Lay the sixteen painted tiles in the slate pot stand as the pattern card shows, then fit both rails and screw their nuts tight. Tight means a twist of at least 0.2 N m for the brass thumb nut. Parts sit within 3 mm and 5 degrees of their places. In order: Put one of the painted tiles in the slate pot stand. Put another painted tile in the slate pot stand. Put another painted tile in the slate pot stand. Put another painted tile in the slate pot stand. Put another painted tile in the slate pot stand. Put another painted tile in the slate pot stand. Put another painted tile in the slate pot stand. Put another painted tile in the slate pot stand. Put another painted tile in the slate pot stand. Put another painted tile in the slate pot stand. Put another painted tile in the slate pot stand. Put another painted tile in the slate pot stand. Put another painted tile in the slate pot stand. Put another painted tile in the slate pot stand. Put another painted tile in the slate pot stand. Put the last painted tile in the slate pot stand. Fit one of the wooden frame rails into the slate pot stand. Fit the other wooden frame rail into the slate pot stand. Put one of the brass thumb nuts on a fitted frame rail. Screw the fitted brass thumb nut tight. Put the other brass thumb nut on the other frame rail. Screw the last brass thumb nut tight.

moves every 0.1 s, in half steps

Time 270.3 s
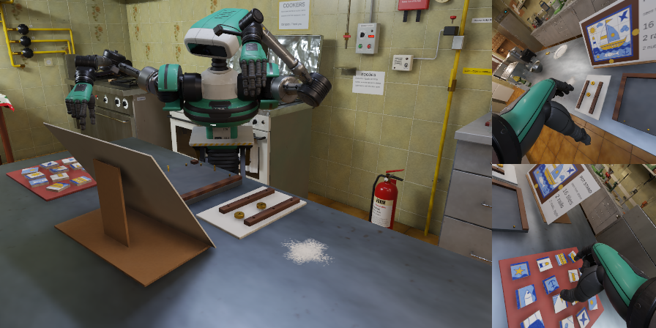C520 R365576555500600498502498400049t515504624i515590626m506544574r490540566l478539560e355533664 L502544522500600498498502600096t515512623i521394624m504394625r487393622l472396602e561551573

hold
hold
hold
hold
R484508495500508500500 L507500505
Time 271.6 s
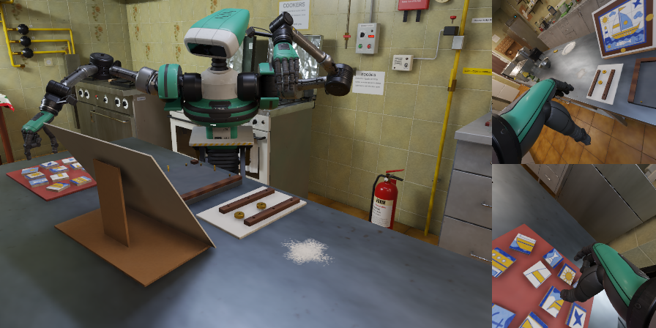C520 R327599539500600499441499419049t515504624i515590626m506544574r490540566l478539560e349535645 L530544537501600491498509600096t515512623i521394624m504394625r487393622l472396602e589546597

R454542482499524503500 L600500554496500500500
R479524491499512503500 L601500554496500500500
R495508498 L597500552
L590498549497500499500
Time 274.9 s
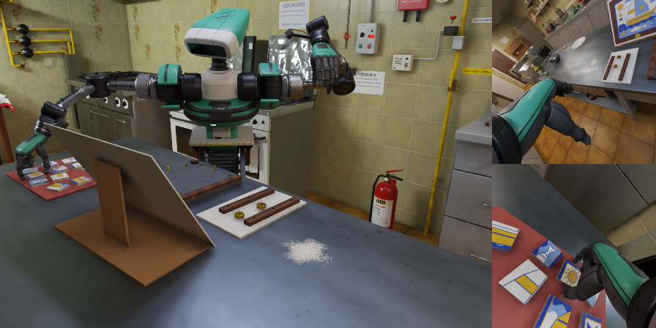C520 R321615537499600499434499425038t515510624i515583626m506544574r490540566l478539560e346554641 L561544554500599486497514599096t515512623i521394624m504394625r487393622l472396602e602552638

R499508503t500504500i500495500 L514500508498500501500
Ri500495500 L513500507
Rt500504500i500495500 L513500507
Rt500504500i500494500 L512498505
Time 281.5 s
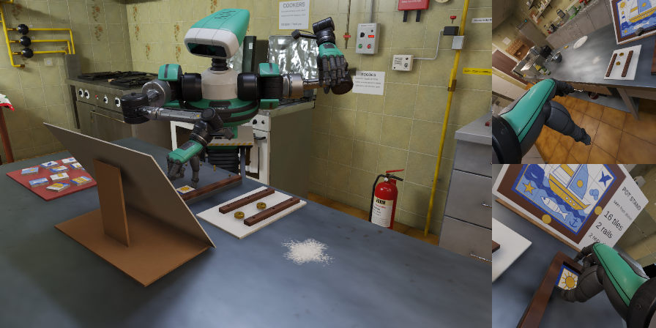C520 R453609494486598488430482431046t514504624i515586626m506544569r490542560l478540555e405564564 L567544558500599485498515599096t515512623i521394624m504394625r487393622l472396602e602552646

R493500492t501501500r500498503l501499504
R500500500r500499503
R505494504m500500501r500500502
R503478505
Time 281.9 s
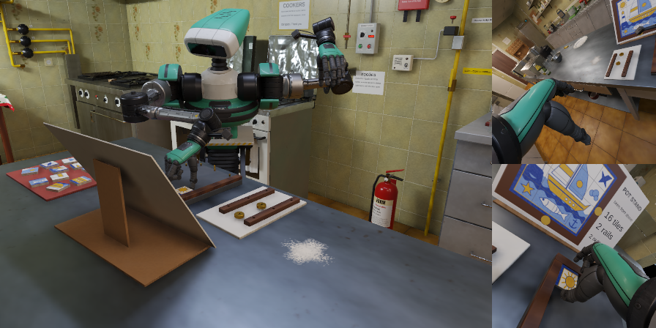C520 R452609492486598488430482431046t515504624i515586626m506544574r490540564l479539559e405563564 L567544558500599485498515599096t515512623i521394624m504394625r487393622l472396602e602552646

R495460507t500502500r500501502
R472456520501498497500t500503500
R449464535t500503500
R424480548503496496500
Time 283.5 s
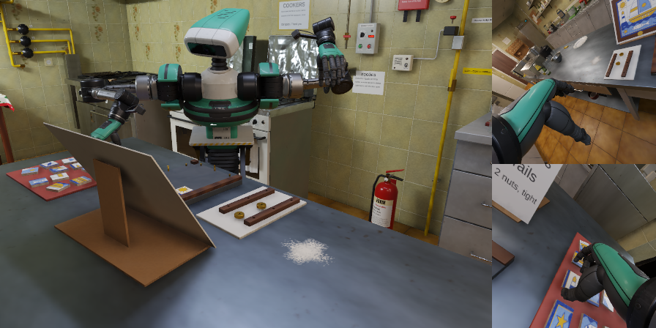C520 R382605538498600498437497423043t515507624i515586626m506543574r490540566l479539559e346557626 L567544558500599485498515599096t515512623i521394624m504394625r487393622l472396602e602552646

R460538527
R482522512502500499500
hold
hold
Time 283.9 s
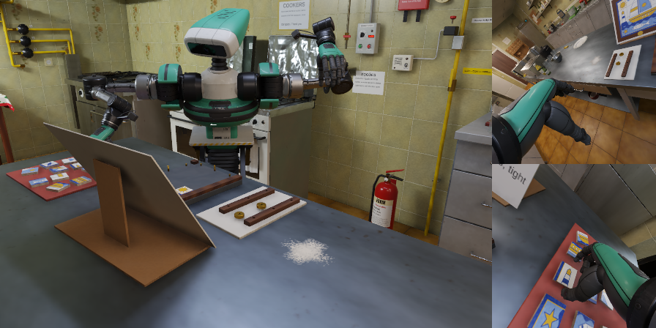C520 R377610541499600499437499422043t515507624i515586626m506543574r490540566l479539559e345556633 L567544558500599485497515599096t515512623i521394624m504394625r487393622l472396602e602552646

hold
hold
R500508500t500504500i501496500
R500518500
R500526500t500504500i500496500
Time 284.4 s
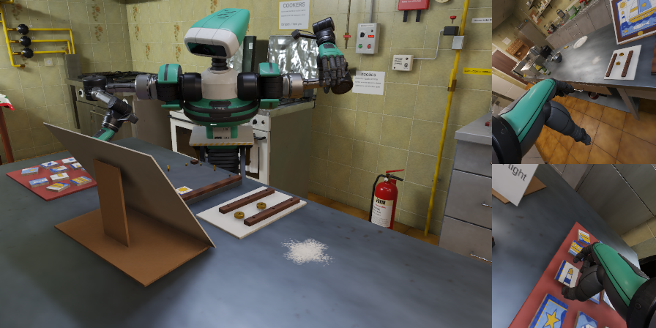C520 R377613541499600499437499422038t515510624i515583626m506543574r490540566l479539559e345556633 L567544558500599485498515599096t515512623i521394624m504394625r487393622l472396602e602552646

R500526500t500504500i500495500
R500516500t500504500i500495500
Ri500495500
Rt500504500i500495500
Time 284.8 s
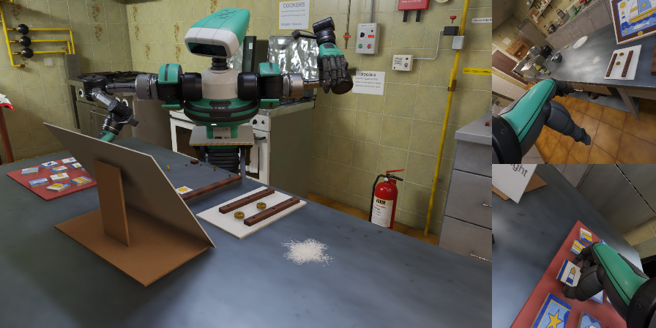C520 R377615541499600499437499422034t515512624i515578626m506543574r490540566l479539559e345556632 L567544558500599485498515599096t515512623i521394624m504394625r487393622l472396602e602552646

Rt500505500i500495500
Ri500495500
Ri500494500
Ri500497500
Rt500503500i500497499
Rt501508499i501492498m500500499r500500498l500500499
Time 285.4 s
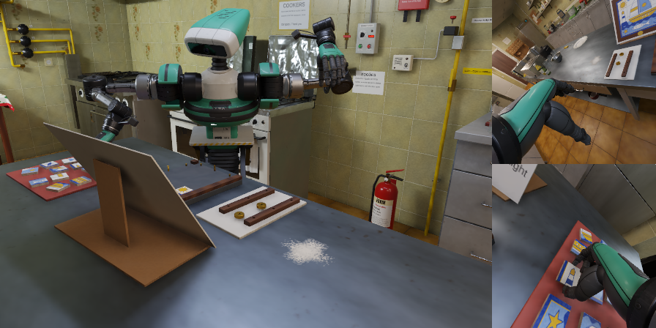C520 R377615541499600499437499422032t514512624i515575626m506543574r490540566l479539559e345556632 L567544558500599485497515599096t515512623i521394624m504394625r487393622l472396602e602552646

R498504501t501513499i501487498m500500497r500500497l501500497
R498486501t501515499i501487498
R502464499m500500497r500500497l501501497
R517446493t501515498i502487497m500500497r500500497l501500497
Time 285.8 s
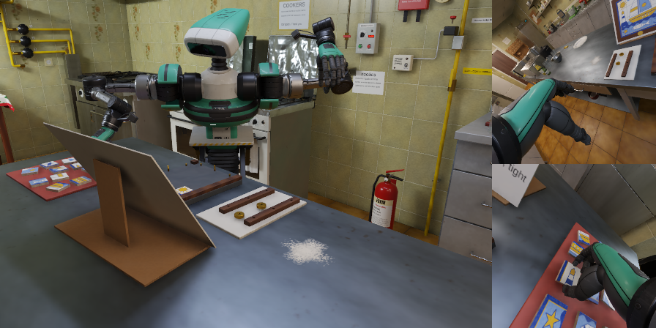C520 R377610541499600499437499423030t515513624i515573625m506543570r490540562l479540556e345556632 L567544558500599485498515599096t515512623i521394624m504394625r487393622l472396602e602552646

R536440487m500500497
R564448476500502500500i502486497m500500497r500500497l500500498
R588462465
R604480457500504500500m500500497r500501497l500501498e527508383
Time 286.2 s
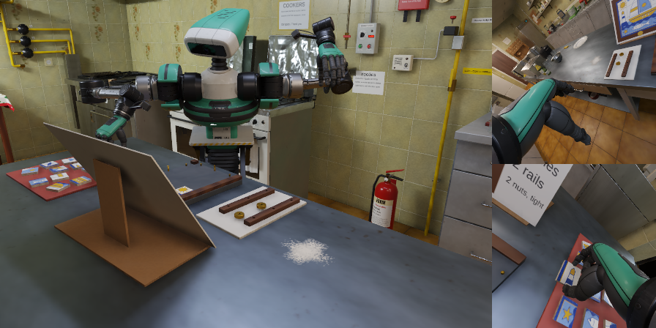C520 R390601536499600499436499423030t515514624i515573625m506543567r490540559l479540554e347558619 L567544558500599485498515599096t515512623i521394624m504394625r487393622l472396602e602552646

R608494457
R608498457500504500500m500500497r500501498l500501498
R609500458500504500500
R609500458500504500500
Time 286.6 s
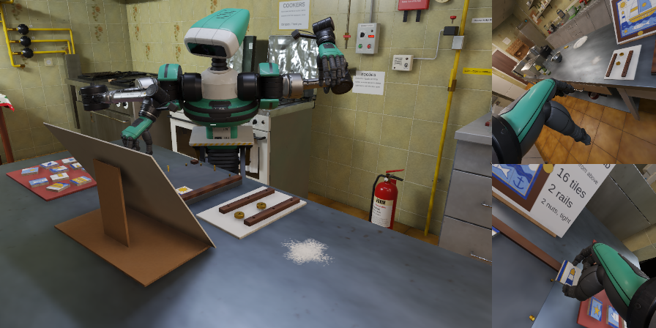C520 R413600527499600499434499425030t515514624i515573625m506543564r490541557l479541551e359560593 L567544558500599485497515599096t515512623i521394624m504394625r487393622l472396602e602552646

R610500456m500501499r499501499l500501499e584500404
R610500456500504500500e589494413
R609500458e595480423
R609500458499504498500e597464436
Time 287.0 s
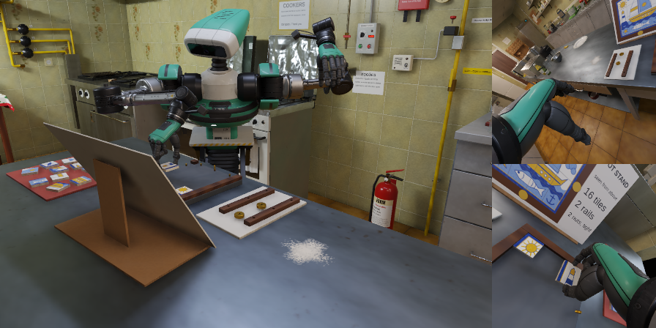C520 R440600517498600500431499427030t515514624i515573625m506544563r490542556l478542551e379558574 L567544558500599485497515599096t515512623i521394624m504394625r487393622l472396602e602552646

R609496458e603464446
R604500461500502500500e601484456
R594506464500502500500e600500466
R569518471499502498500e571510479
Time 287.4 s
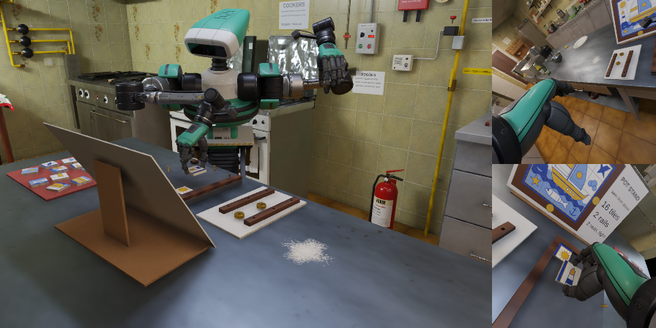C520 R462601509498600500430498429030t515514624i515573625m506544563r490542556l478542551e401554565 L567544558500599485497515599096t515512623i521394624m504394625r487393622l472396602e602552646

R541526482e543512490
R517524493
R504506498497500499500
hold
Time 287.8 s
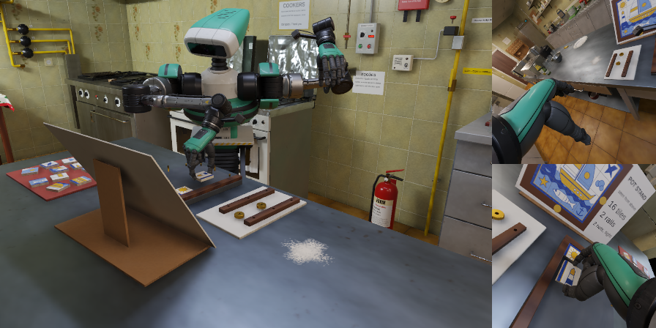C520 R466604507498600499429498429030t515514624i515573625m506544563r490542556l478542551e407556563 L567544558500599485498515599096t515512623i521394624m504394625r487393622l472396602e602552646

hold
hold
R497514499
R494526497501502502500
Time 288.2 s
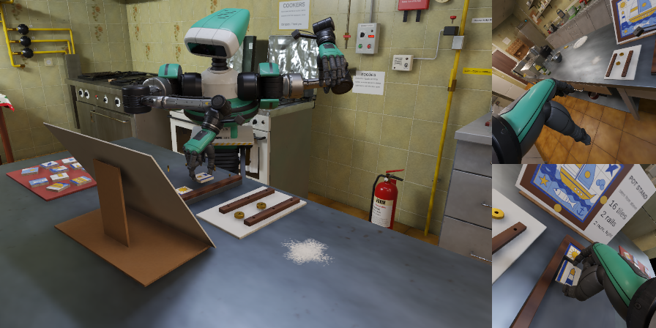C520 R465607507498600499429498429030t515514624i515573625m506544563r490542556l478542551e407556563 L567544558500599485498515599096t515512623i521394624m504394625r487393622l472396602e602552646

R496530497
R501524497
R504516498
R505510497
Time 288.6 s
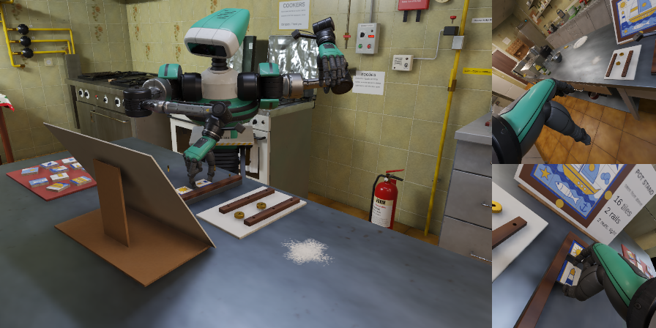C520 R465611506498600499429498430030t515514624i515573625m506544563r490542556l478542551e408559563 L567544558500599485497515599096t515512623i521394624m504394625r487393622l472396602e602552646

hold
hold
hold
R499502498498500501500t501510499i501490498r500501500
R497500499495500503500t500504500i500497500
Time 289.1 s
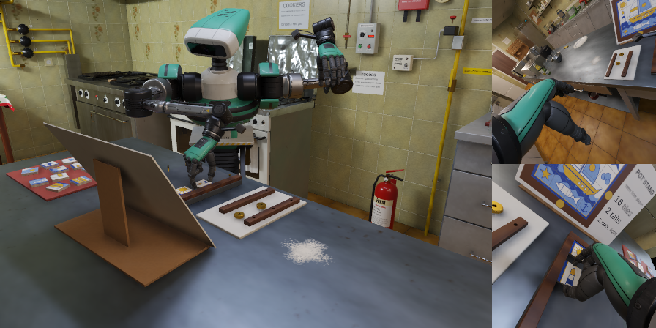C520 R466611506498600498429497430031t514513624i515573625m506544563r490542556l478542551e408559563 L567544558500599485498515599096t515512623i521394624m504394625r487393622l472396602e602552646

R498498501490500508500t501500500i500501500r500499500
R499496503489500513500t500499500i500501500r500499500
R500494504488500516500t500499500i500502500
R497494504485500515500t499498500i500502500
